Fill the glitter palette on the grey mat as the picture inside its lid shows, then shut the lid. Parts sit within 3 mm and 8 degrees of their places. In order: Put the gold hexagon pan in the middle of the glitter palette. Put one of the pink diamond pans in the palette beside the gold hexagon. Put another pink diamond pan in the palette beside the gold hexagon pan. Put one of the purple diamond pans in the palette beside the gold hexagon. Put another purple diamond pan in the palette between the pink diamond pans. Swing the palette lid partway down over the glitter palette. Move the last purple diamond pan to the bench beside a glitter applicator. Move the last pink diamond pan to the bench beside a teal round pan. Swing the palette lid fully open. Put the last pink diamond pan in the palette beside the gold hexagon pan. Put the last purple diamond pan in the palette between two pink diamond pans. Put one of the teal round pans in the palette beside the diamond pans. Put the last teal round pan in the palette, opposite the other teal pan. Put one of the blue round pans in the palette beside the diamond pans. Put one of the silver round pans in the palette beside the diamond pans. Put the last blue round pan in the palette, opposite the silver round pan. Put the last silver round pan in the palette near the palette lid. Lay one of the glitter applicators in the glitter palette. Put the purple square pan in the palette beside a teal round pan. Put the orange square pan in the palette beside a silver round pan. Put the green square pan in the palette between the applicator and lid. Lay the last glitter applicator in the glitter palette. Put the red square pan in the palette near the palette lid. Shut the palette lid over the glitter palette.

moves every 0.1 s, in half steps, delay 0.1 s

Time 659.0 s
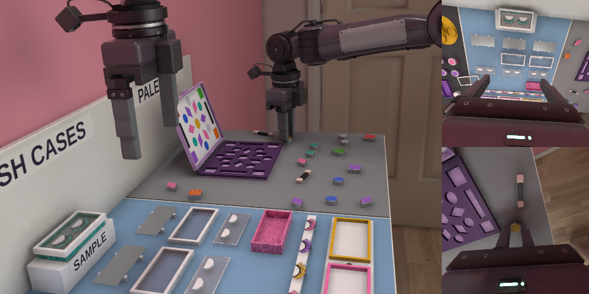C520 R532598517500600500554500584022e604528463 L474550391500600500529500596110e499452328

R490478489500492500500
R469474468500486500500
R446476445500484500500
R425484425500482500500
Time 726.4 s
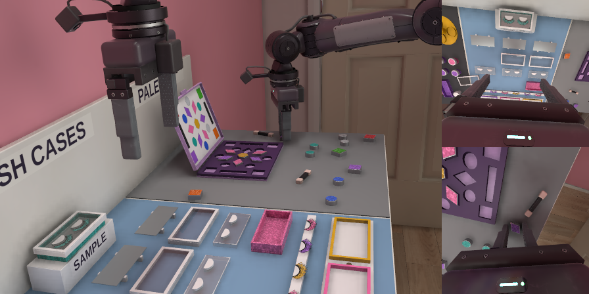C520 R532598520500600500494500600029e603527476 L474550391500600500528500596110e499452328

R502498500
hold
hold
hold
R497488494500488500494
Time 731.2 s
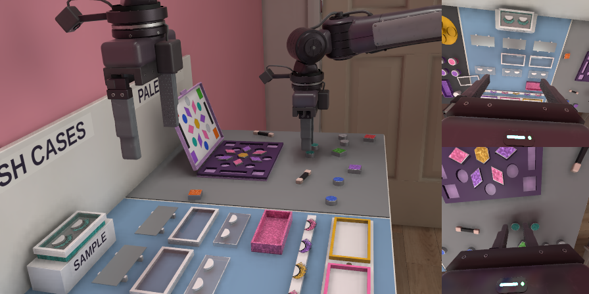C520 R540594491500600500528500596031e621525460 L474550391500600500529500596110e499452328

R502512500
R502516500
R502514500
R502510502
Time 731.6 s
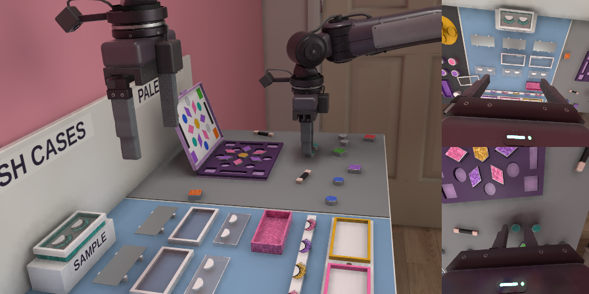C520 R540596491500600500528500596031e621525462 L474550391500600500529500596110e499452328

R502506500
hold
hold
R502498500500500500484
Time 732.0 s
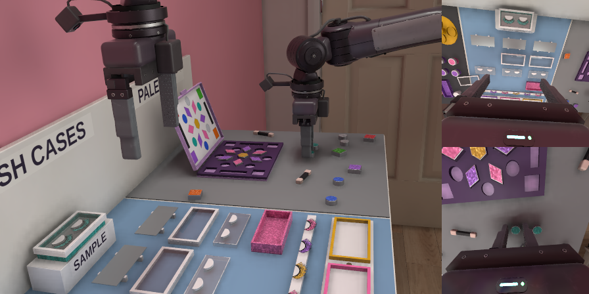C520 R540598491500600500528500596031e621525463 L474550391500600500528500596110e499452328

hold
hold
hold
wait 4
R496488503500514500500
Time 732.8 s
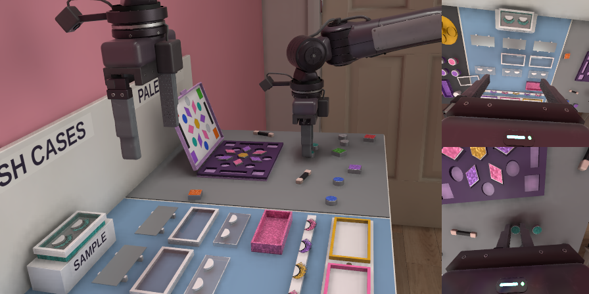C520 R540598491500600500528500596020e621525463 L474550391500600500528500596110e499452328

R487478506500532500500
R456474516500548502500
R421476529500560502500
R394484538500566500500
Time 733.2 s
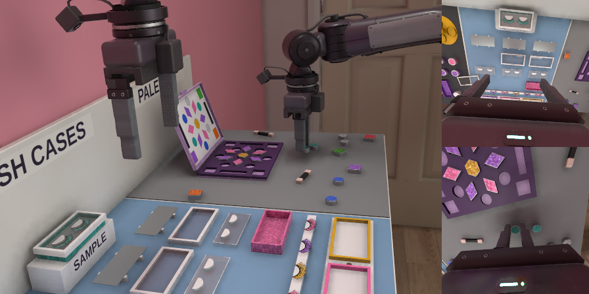C520 R536594493500600500548500588020e617526461 L475550391500600500529500596110e499452328

R381492544500566500500
R389498543502566500500
R406500535502566500500
R439502524500556502500
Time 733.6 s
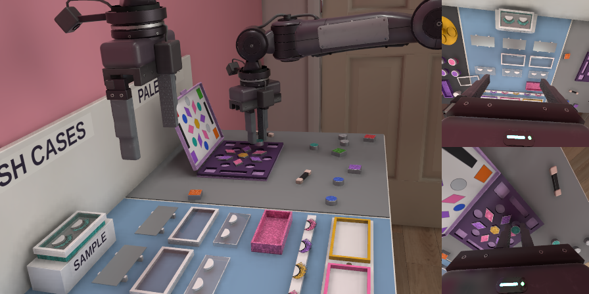C520 R511592501501600500585500553020e594528469 L474551391500600500529500596110e499452328

R465504513500542502500
R488504504502522502500
R498500502
R504500501500500500500
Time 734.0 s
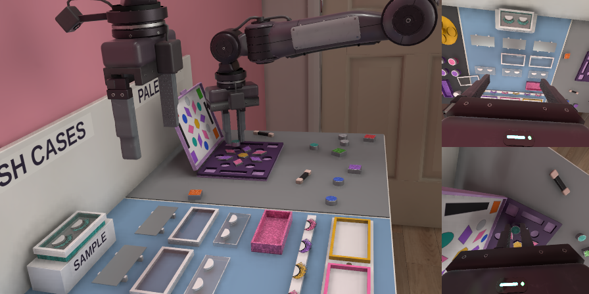C520 R501593505500600500597500524020e585526472 L474550391500600500529500596110e499452328

hold
R502500498
R502504498
R502510498
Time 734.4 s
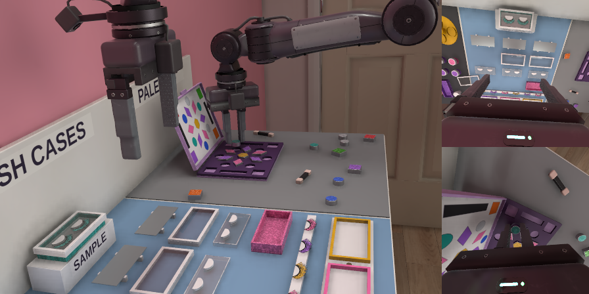C520 R501594505500600500597500524020e585526472 L474550391500600500528500596110e499452328

R502512500
R502510500
R504508499
R502506500
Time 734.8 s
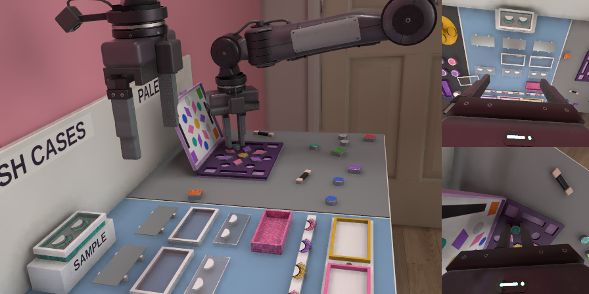C520 R501596505500600500597500524020e585526472 L474550391500600500529500596110e499452328

R502504500
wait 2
R502500500500500500510
R502498500500500500506
hold
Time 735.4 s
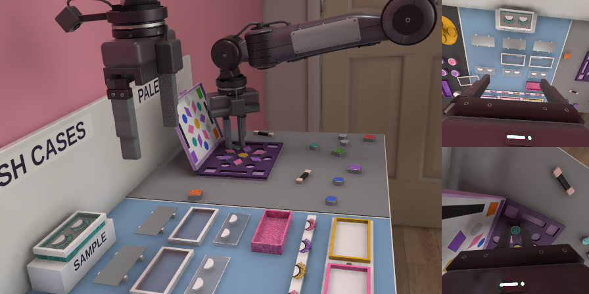C520 R501597505500600500597499524020e585526472 L474550391500600500528500596110e499452328

hold
hold
hold
hold
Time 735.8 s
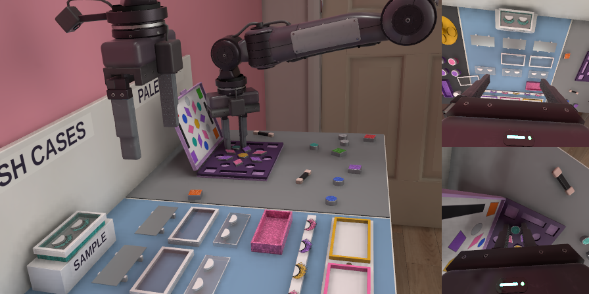C520 R501597505501600500597499524026e585526472 L474550391500600500529500596110e499452328

hold
R502488500
R506478499
R532482498
R564490494500500502505
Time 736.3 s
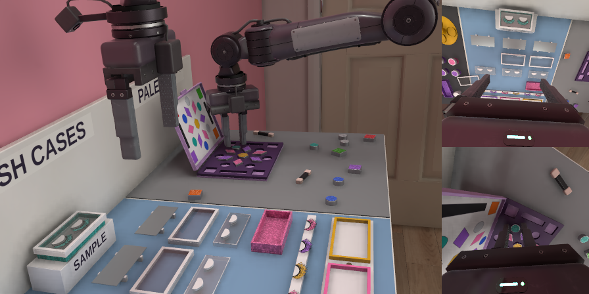C520 R502595505500600500597499524026e586526472 L474550391500600500528500596110e499452328

R594492492
R610492489
R616492489
R614494489
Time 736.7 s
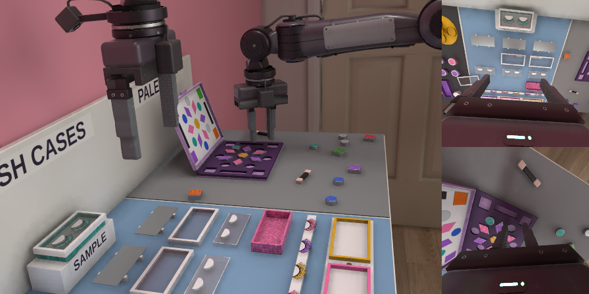C520 R520593503499600500597500524031e602528465 L475550391500600500529500596110e499452328

R602500491
R586506491
R560510494
R534510497
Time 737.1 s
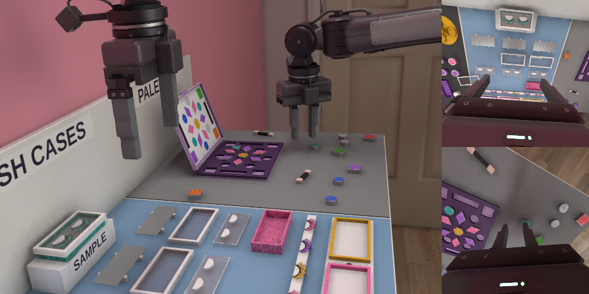C520 R542592501499600500597501524031e619525454 L474550391500600500528500596110e499452328

R516506498
hold
hold
hold
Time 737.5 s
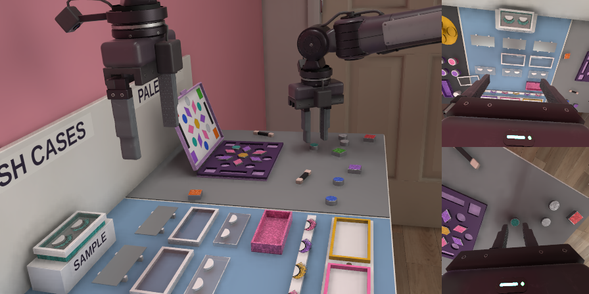C520 R546594500500600500597500524031e622524452 L474550391500600500529500596110e499452328

R502506502
R500512500
R500514500
R502514500
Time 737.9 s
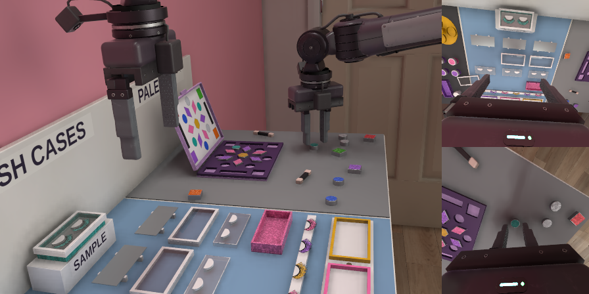C520 R546596500500600500597500524031e622524452 L474550391500600500529500596110e499452328

R502510500
R502506500500502500500
hold
hold
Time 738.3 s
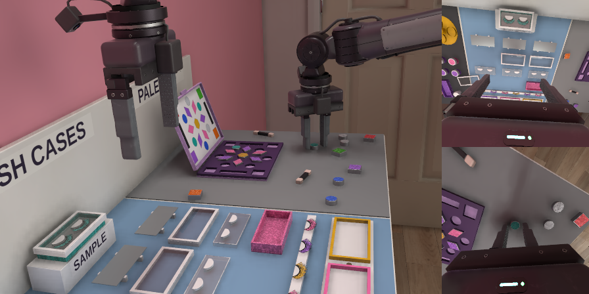C520 R546598500500600500597500523031e622524453 L474550391500600500529500596110e499452328

R500498500500500500484
hold
R502500500
hold
hold
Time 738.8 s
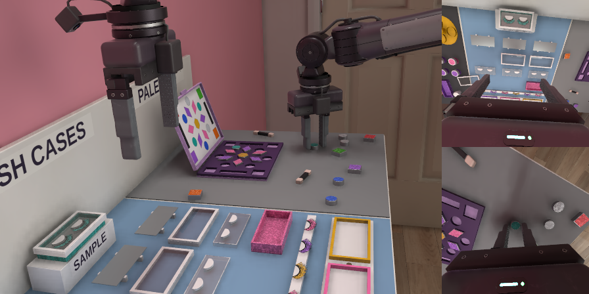C520 R546598500500600500597500523020e622524453 L474550391500600500528500596110e499452328

hold
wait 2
R498488498
R491478493
R469476480
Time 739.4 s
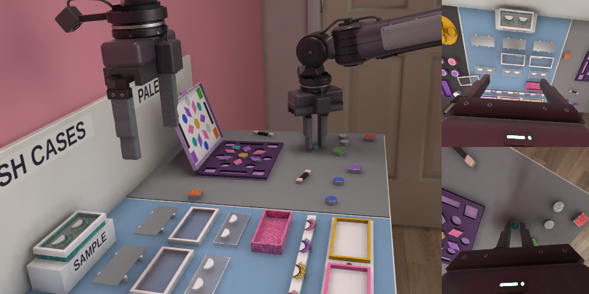C520 R546597500500600500597500523020e622524453 L474550391500600500528500596110e499452328

R445478465
R425484451
R414488445
R409492441
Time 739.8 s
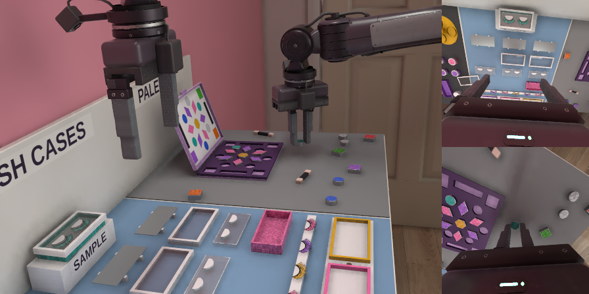C520 R535593493500600501597500523020e618526458 L474550391500600500528500596110e499452328

R412496443
R420500448
R434504456
R456506470
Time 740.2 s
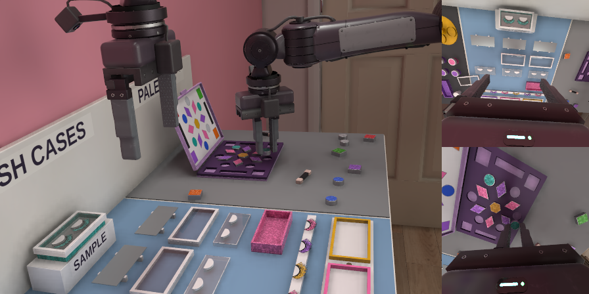C520 R515592481501600501597499523020e604528465 L474550391500600500529500596110e499452328

R476506483
R491504493
R500500498
hold
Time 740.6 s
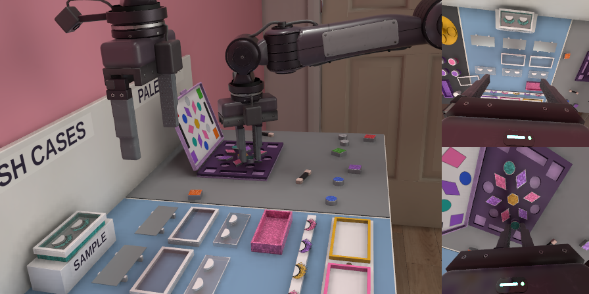C520 R508593476500600500597500523020e598528465 L474550391500600500529500596110e499452328

hold
R502504502
R502510500
R502512500
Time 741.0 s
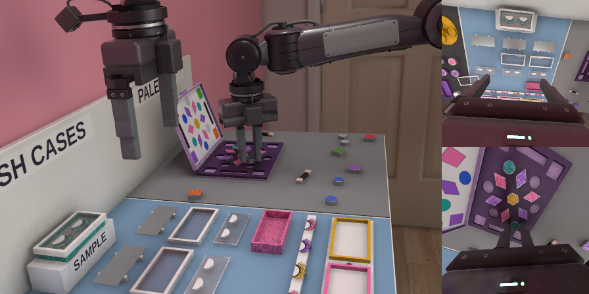C520 R508594476500600500597500523020e598528465 L474550391500600500528500596110e499452328

R502512500
R502510502
R502506502
hold
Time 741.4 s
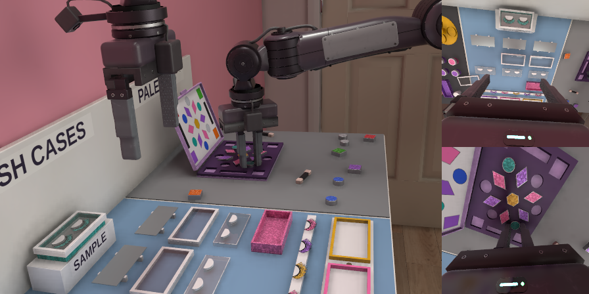C520 R508597476500600500597500523020e598528465 L474550391500600500529500596110e499452328

hold
R502500500500498500510
R502498500500498500506
hold
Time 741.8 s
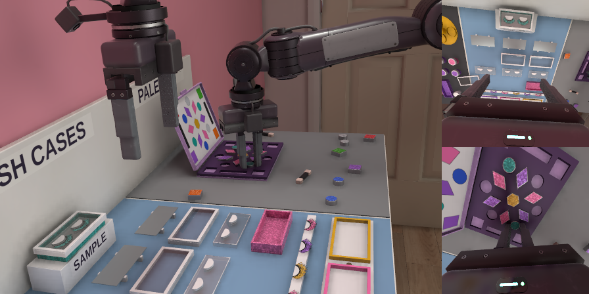C520 R508597476500600500597500524020e598528465 L474550391500600500529500596110e499452328

hold
hold
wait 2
R502488502
R506480497
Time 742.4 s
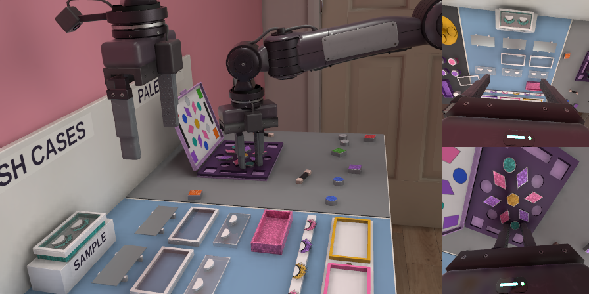C520 R508597476500600500597500524026e598528465 L474550391500600500529500596110e499452328

R530482484
R558488468500500500505
R583492455
R600492444
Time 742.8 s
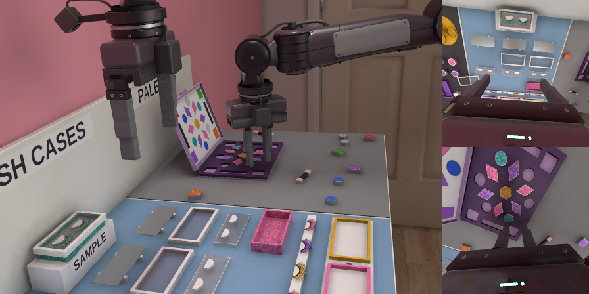C520 R514593472500600500597500524026e605528465 L474551391500600500529500596110e499452328

R605492442
R601494442
R592500447
R579508455
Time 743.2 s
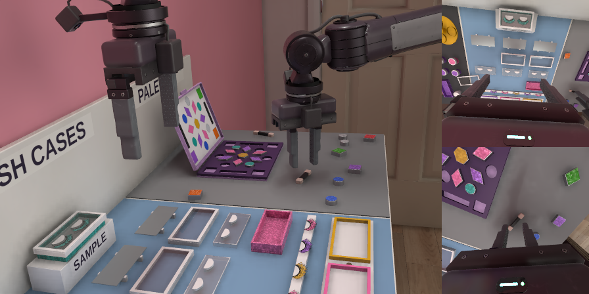C520 R536592460500600501597500524031e626524468 L475550391500600500528500596110e499452328

R555510471
R530508484
R515506492
R506502497
